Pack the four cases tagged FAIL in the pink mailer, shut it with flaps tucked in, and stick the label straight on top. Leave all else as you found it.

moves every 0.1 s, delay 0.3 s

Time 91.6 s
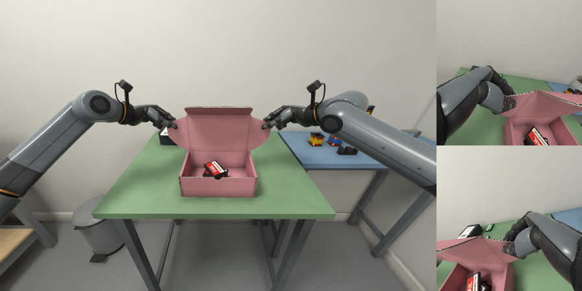C530 R538557378421558519524500597001t517536624i524553624m506555625r487540566e617561271 L459556380580558517521500402001t517464624i524448625m506445626r487460566e384570280 E500530

R491501488500519500500r500500497 L508500488499481500500m500509496
R488501489500519501500m500491496r500500497 L510500488500480500500r500500497
R486501489500519501500r500500497 L513500488500480500500m500510496r500500497
R483501489500519500500 L516501489499481500500t504489496i499508496
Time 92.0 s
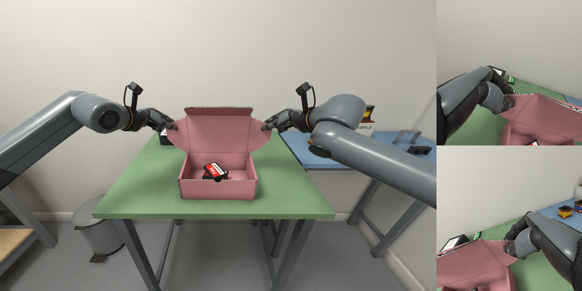C530 R536557373432558544554500584000t516539623i524552625m506556624r487540562e617562271 L461556376570558542551500414000t516461623i524448625m506444625r487460564e381562276 E500530

R480502491500519500500t503511496i499490496m500493497r500501497 L519501489499481500500i499509496m500508496r500500497
R476504492501518500500e473503534 L524502490500482500500
R473506491503516500500e472501532 L527503490501484500500t502488496m500504498r500499497
R479512485508509500500t502513496m500497499r500501499e484509516 L521509485503491500500
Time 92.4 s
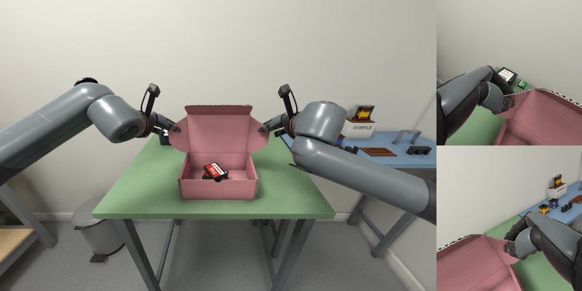C530 R532557369445557561574500567000t516539623i524554625m506553624r487540559e610565280 L464556372557557558571500430000t517462623i524447625m506447624r487460561e385559283 E500530

R488519480512501499500 L514516479505500500500
R493525478513495498500e511528484 L509522476505506501500t500488496r500499499
R495530480513492498500t499513496r500501499e513537477 L506527479504508501500
R497533485512491497500e512541472 L504530484503509501500
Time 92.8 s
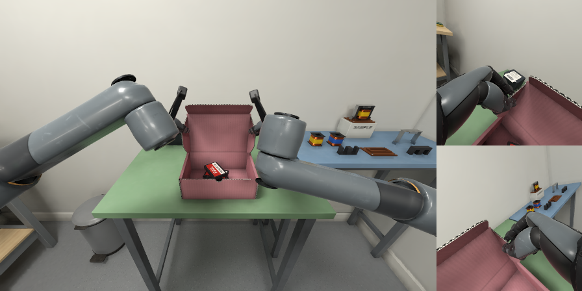C530 R526558364458549576586494551001t519537623i524557626m506553624r487542557e605567286 L471557367545554572584502446001t519462623i524443626m506446625r487459558e391559288 E500530

R497535488512491497500e509541469 L503532487503509501500
R496535489513493497500e508537469 L503532488504507501500
R496532490512494497500e504531472 L504530489503505500500
R496523495507496498500 L504521494501504500500
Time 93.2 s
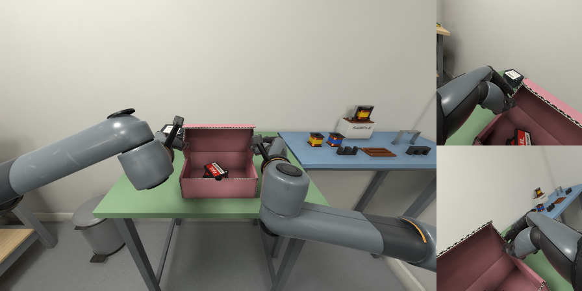C530 R526569355452531582581479555003t518536624i524558626m506553624r486543556e610583275 L471568357550547572579510439004t518464624i524441626m506446625r487458557e383562280 E500530

hold
Rt500515495m500497498
hold
Rt500511496i499487496m500498499 Lt500488496i499512496m500504498r500499500
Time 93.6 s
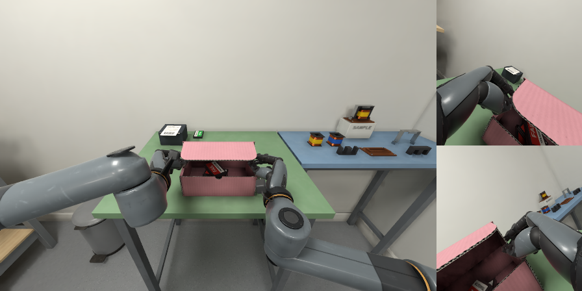C530 R525576351451521584579471554004t518536624i525559627m506553624r486543556e610592268 L470575354552543573577513438005t518465624i525441626m506446625r487458557e381564276 E500530

R496503502t500504499i500496499m500499500e499503499 Lt500496499i500504499m500501499r500499500
Rt500499500i500501500m500501500e498506498 L503502501t500501500i500499500m500499500r500501500
R497503502t500499500e498508496 L503502500t500501500i500499500r500501500
R499502501t500498500i500500499m500502500e498508495 Lt500502500i500499499m500498500e499503500
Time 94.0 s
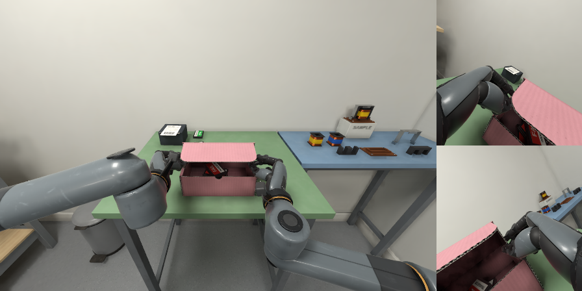C530 R525576351450521584579471554005t518535624i525560627m506554624r486543556e610592268 L471575354552544573577513437006t518466624i525440627m506446625r486457557e381564276 E500530

R500502500t500498500i500500499m500503500e498508495 L501501500t500502500i500500499m500497500
R500502500499499499500t499495499i501505499m500506500r500499502e498508495 L500501500t500505500i500496499m500492500r500500502
R501501500t499491499i501510498m500511500r500499505e498508495 L499500500t499510500i501491498m500488500r500501505
Rt499487499i501514497m500515500r500499505e497509495 Li501490497m500488500r500501505
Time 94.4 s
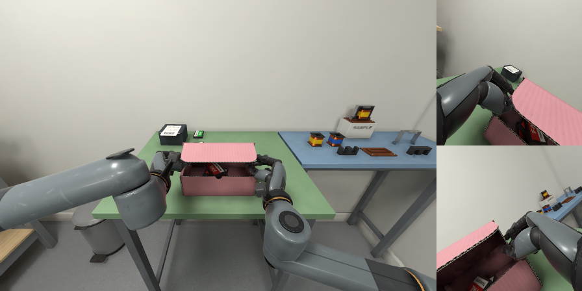C530 R525577351449522583578471555010t518533624i525564627m506556624r486543556e609596266 L471575353554544572576512436011t518468624i525436627m506444625r487458557e381565276 E500530

Rt499484500i501514497m500517500r500499505 Lt499505499i501494498r500501506
R502500499500499500500t500483500i501512499m500518500r500499505e499507493 L499499499500502500500i500499500r500501505
R506499494500493500500t500489500i501506500r500499505e508502479 L496498497500507500500i500503501
R509497489500487500500i500502501e519496464 L493496494500513500500r500500502
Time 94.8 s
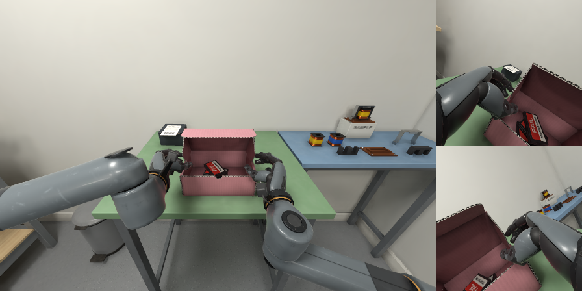C530 R525577351449523583578471556038t517520623i526578624m506572624r487541562e608599264 L471575353554545572576512436031t517477624i526427624m506431625r487459562e381565275 E500530

R511496486500484500500e521489458 L492494492500517500500
R512495488500485499500e519488459 L492494492500518500500
R517491500498490495500e514482475 L492495493500518500500
R523485515497496491500e516468493 L491495496500516500500
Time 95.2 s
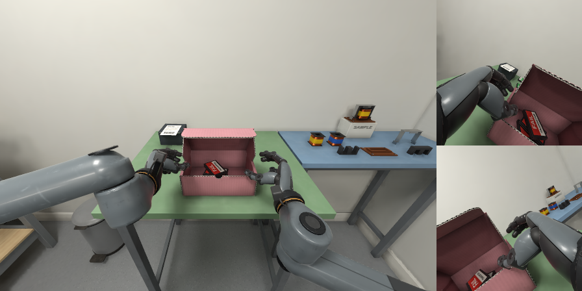C530 R528575346434523572566471570058t517509623i527584625m506584624r487540566e614597251 L469573351567545560562512422031t517477623i526430625m506430625r487460566e375556264 E500530

R525480530496499487500e516452511 L486491504498510501500
R524476539495500483500e513443521 L482489515495504503500
R520473543494500482500e505444528 L484489531493500504500
R515472544494500482500e498451532 L488492544491500505500
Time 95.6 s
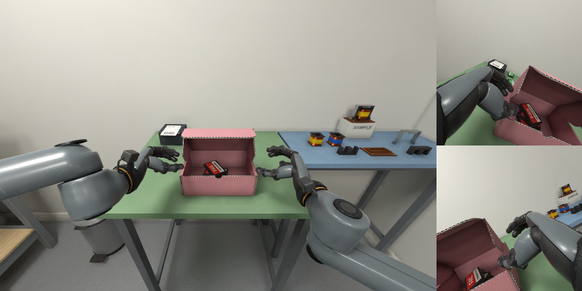C530 R536571352433534566557466575058t517509623i527584625m506584624r487540566e621584247 L465571349576546546547511412031t517477623i526430625m506430625r487460566e373544250 E500530

R506472541492501483500 L494496551490502506500
R496471537490501484500 L500499553489503506500
R482471527488500485500 L506503551489505506500
R470472517487498486500 L512506549489507506500
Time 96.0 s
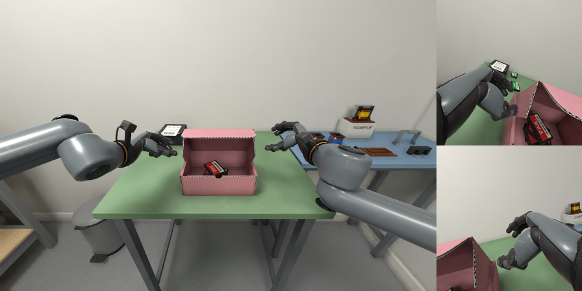C530 R542560369444556561546460579058t517509623i527584625m506584624r487540566e622564259 L460568366573557539545504411031t517477623i526430625m506430625r487460566e375551262 E500530

R462475506485496487500 L519511542490510505500
R460478499484494489500 L526514535491512504500
R461480494485492491500 L531516526491513503500
R463482491485491492500 L534517519491514502500
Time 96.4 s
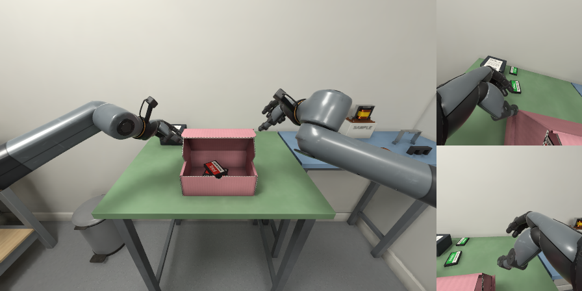C530 R530549377457579543534470589058t517509623i527584625m506584624r487540566e611555279 L467571387571568517533490406031t517477623i526430625m506430625r487460566e387560284 E500530

R464484488485491492500e468476524 L536518513491514502500
R464485487485490492500e466475521 L538519510492514501500
R465486486486490493500e466477518 L539520507492514501500
R467489485486490493500 L539521505491514501500
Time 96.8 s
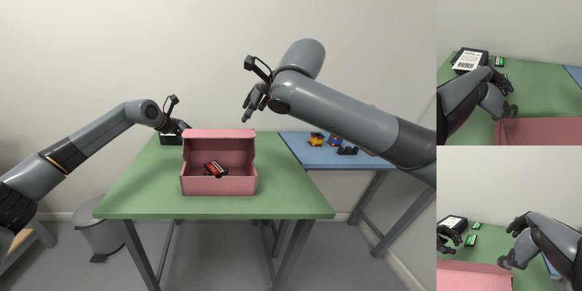C530 R514542372464591518519488597058t517509623i527584625m506584624r487540566e597546293 L481579394570571492512477403031t517477623i526430625m506430625r487460566e404564299 E500530

R471495484487491494500 L534520503493512501500
R475500484489492495500e476484507 L526520500495509501500
R485502490494495497500 L513512499497504501500
R494500496498498499500 L504504499
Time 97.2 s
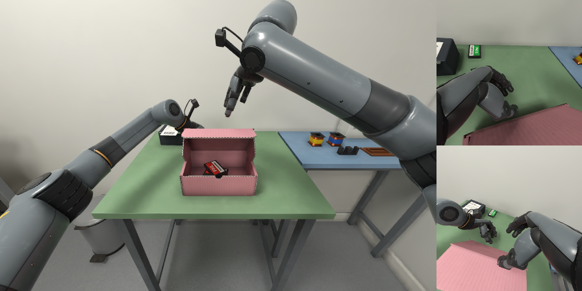C530 R502539366471596497506505600058t517509623i527584625m506584624r487540566e583537300 L495586395566570472495466406031t517477623i526430625m506430625r487460566e423565308 E500530

hold
hold
R500511494 L500500496t500498500i500503500m500503500
R500522487 L500500491t500496500i500505500m500505500
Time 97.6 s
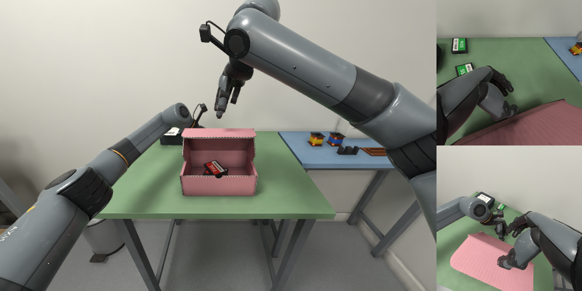C530 R498539363474596490502511599058t517509623i527584625m506584624r487540566e580534300 L499589395564569467492464407031t517477623i526430625m506430625r487460566e428565309 E500530

R500524487501499500500 L499500488i500505500m500505500
R500519489502499500500 L499500487t500497500i499505500m500505500
R499516489505500500500 L500500488t500497501i500505500m500505500
R500514489507500500500 L500499489i499505500m500505500
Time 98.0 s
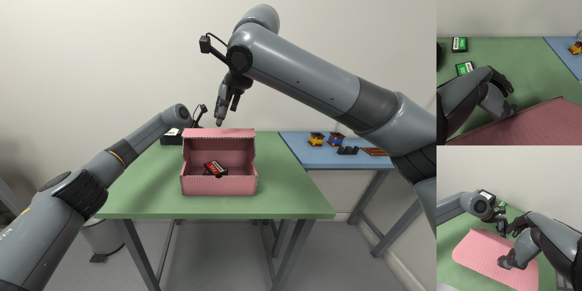C530 R498546359474596491501510600058t517509623i527584625m506584624r487540566e584538299 L498590392564570468492464407023t517473623i525434625m506434625r487460566e424566308 E500530

R501514488509500500500 L500499492t500497500i499506500m500505500
R500514488510500500500 Lt500495500i499506500m500505500
R500514490514500500500 Lt500495500i499506500m500505500
R500515493517500499500t500501500 L500500500500499500500t500495500i499506500m500505500
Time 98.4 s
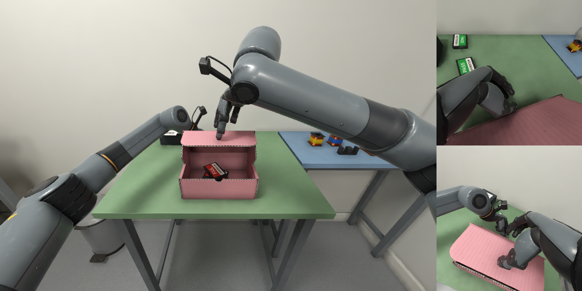C530 R498552355474597500501500600058t517509623i527584625m506584624r487540566e590542297 L498589387564570468493464407013t517469624i525440625m506440625r487460566e419567306 E500530

R500515495518500499500e513509492 Lt500495500m500505500
R500516497517500500500e511511493 Lt500495500m500504500
R500517501511500500500e507510496 Lt500495500
R500517506 Lt500499499i500502499
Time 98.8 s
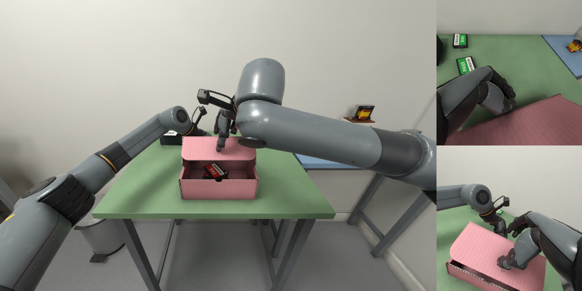C530 R498558352475594523501477597059t517509623i527584625m506584624r487540566e596546294 L498589387564570468493464407000t517464624i524447625m506446625r487460566e419567306 E500530

R500516511497500500500 Lt500495498i500504498m500503498r500500499
R500515514492500500500 Lt501490496i500506497m500505497r500500497
R501514517489500500500t499503501 Lt500497499i500503499m500502499
R501514518489500500500t499506501 L501501500t500499500r500500497
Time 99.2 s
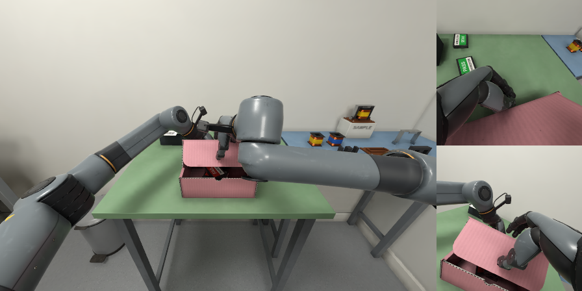C530 R498564353474592530501469595060t517507623i527584625m506584624r487540566e597550293 L498589388564570469493464407000t517460623i524448625m506449624r487460566e419567306 E500530

R501511513493500501500t500509501r500500503 Lr500500497
R500504506497500501500t500510500r500500502 Lr500499498
Rt500509500r500500502
R501501502t500509500 Li500503499
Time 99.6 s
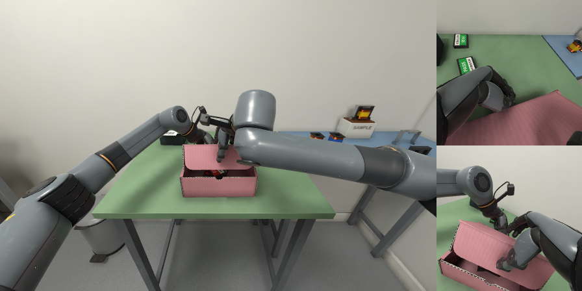C530 R498568358474595517500482598062t516506624i527584625m506584624r487540566e595550295 L498590387564570468493464407000t517459623i524448625m506450624r487460562e419567306 E500530

R501502502501501500500
R501507499506500500500t500509500
R501513496511499500500 Lt500499499i500503499
R502517494512499500500t501509499r500499500
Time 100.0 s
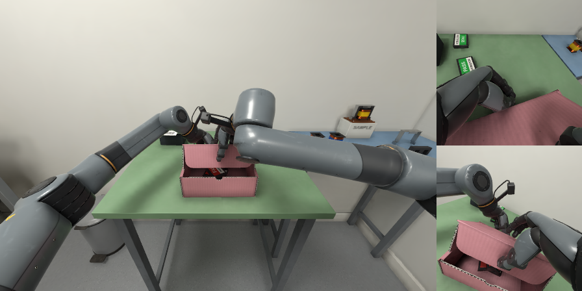C530 R498568358474595517500483598060t516508624i527584625m506584624r487541567e595550295 L498590388564570468493464407000t517459623i524448625m506450624r487459561e419567306 E500530

R502517493512500500500
R501514493507500500500 Li500502499
R501509492500500500500
R501503491491500501500 Li500502499
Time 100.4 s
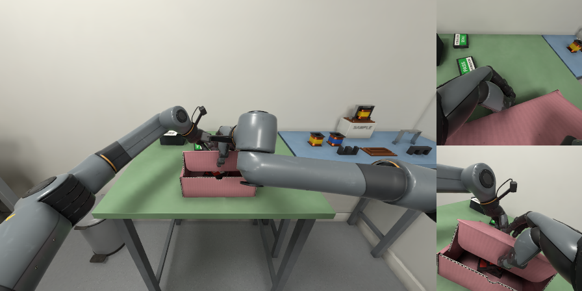C530 R498573355474591532499467594057t517510624i527584625m506584624r487540567e599555293 L498590388564570468493464407000t517459623i524448625m506450624r487459561e419567306 E500530

R500500490486501501500t500506500e497488501
R500502489485500500500t500505500m500498500
R500507489487500500500t500504500m500493500
R500512492491500500500m500490500
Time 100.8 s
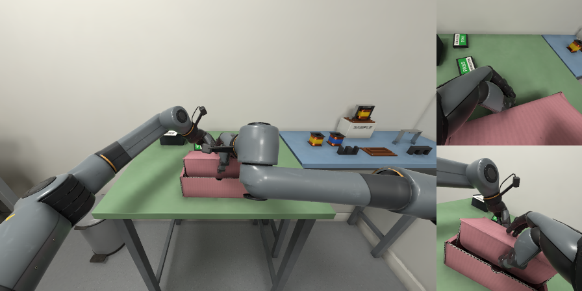C530 R498575351474594523499476597059t517512623i527584625m506590625r487540567e599554292 L498590387564570468493464407000t517460623i524448625m506450624r487459561e419567306 E500530

R500515494t500501500m500489500r500501499
R500517495499500500500t500501500m500488500 Lt500497500i500503500
R500517496501500500500t499500500m500490499
R499511498t500497500 Li500503499
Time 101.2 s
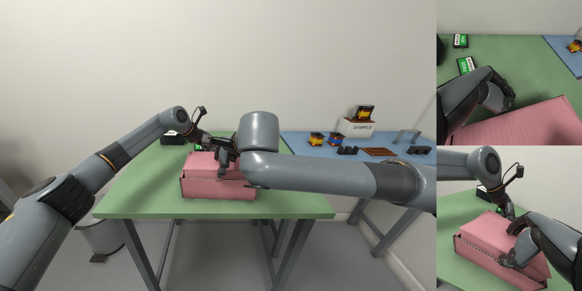C530 R499579347474596512499487599056t517513623i527584625m506588625r487540567e599554292 L498589387564570468493464407000t517460623i524448625m506450624r487459561e419567306 E500530

R500506499t500496500
hold
Rm500497501
R500503500t500497500i500502500m500499501 L500500501
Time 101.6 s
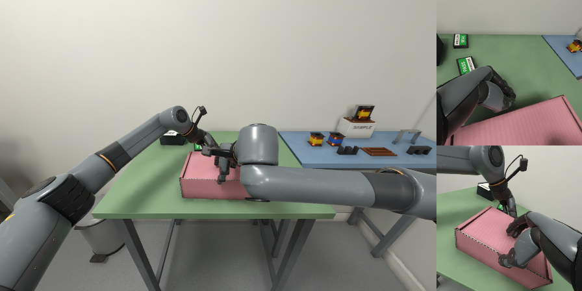C530 R499582347474596514499485599056t517510623i527584625m506582624r487541566e600556292 L498589387564570468493464407000t517459623i524448625m506450624r487459561e419567306 E500530

R500495500m500500501 L501497508t500503500i500497500m500495501r500500501
R500487500m500500501 L500492514501500500500t500512500i501488501m500485501r500501504
R502486502499499501500m500502500 L497489512505498502500t500519500i501484500m500480501r500501505
R505490504500498501500m500503500 L493488507510495505500i502484500m500483500
R509493507500496501500m500503500 L490490504514492506500i501490499r500500502
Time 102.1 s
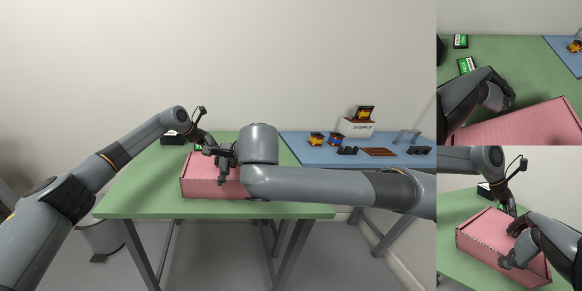C530 R499581346474596513499486599059t517508623i527586625m506582625r487541566e600554292 L499588390564570468493464407000t517461623i524446625m506447624r487459562e422566307 E500530

R512496509499495501500 L488495504516492507500
R514497511499494502500 L487499505516492507500
R516497513499493502500 L487499506516493506500i500499500
R516496512498493502500 L486500506516493506500
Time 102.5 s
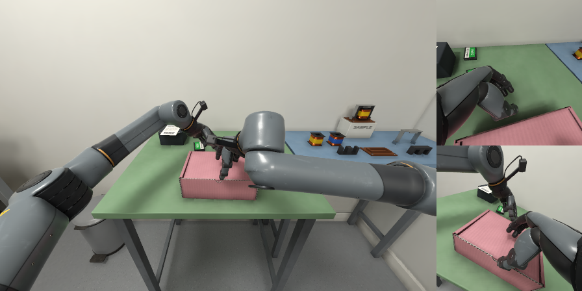C530 R502577349472595510494487599061t517508623i527586625m506585625r487541566e602554289 L494584394560579489505482402033t517478623i526429625m506428625r487460567e415563305 E500530

R516496511498493503500 L484500506516493506500
R517496511499493503500e510497488 L482501507516494505500
R518496511500494503500e509495488 L479502508517495505500
R517496510500494504500 L476503509518497505500
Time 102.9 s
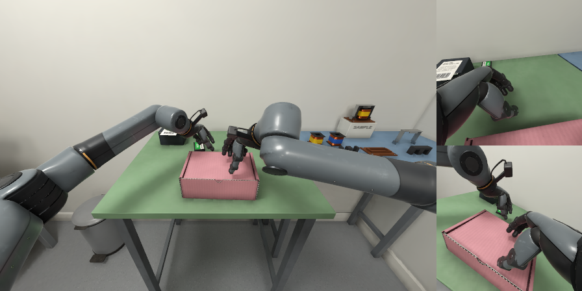C530 R508575353469595505485489598061t517508623i527586625m506586625r487541566e607553284 L489584397554584511515504401034t516479623i526428624m506428625r487460567e407561301 E500530

R518495510500494505500 L471503510518498504500
R518495510500494505500 L465501511518499504500
R518496510500495504500 L460500512517501505500
R518496511500494504500 L455499512517503506500
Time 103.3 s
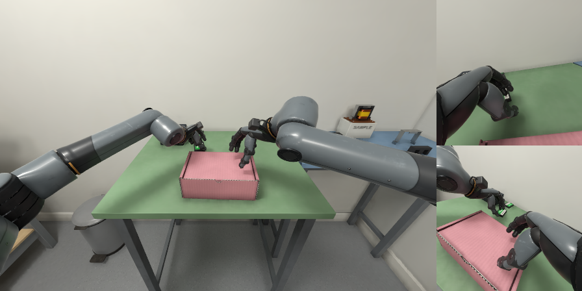C530 R515574358463593501476489596061t517508623i527586625m506586625r487541566e611552279 L479585402546581536519531407034t516479623i526428624m506428625r487460567e399561296 E500530

R517496511500494504500 L451498512516505507500
R515497511499495504500 L449496511514506508500
R514497510499495503500 L450496512513506509500
R511498508500496502500 L458498513511505509500
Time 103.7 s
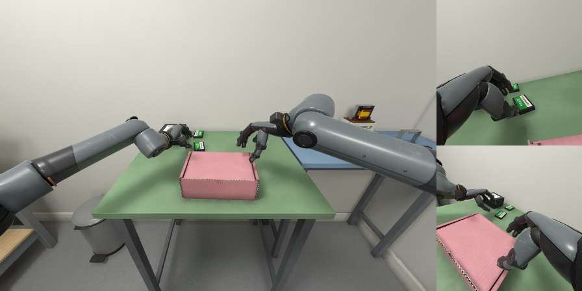C530 R522572362457590498468487594061t517508623i527586625m506586625r487541566e613553276 L461585407542573555514555417034t516479623i526428624m506428625r487460567e391562289 E500530

R508498506500497502500 L466501513508504507500
L480500508504502504500
R502500500
R500500499
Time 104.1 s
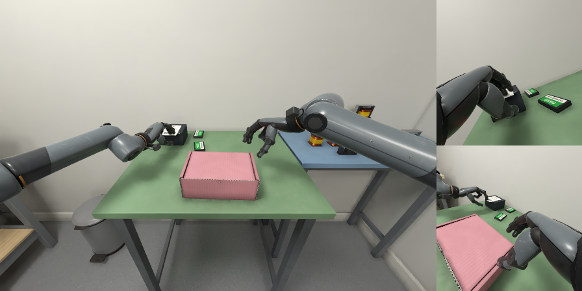C530 R527571366454588494463486592061t517508623i527586625m506586625r487541566e613554276 L442584413537567564499569428034t516479623i526428624m506428625r487460567e390551287 E500530

hold
L500501501
L499501508
L498500515
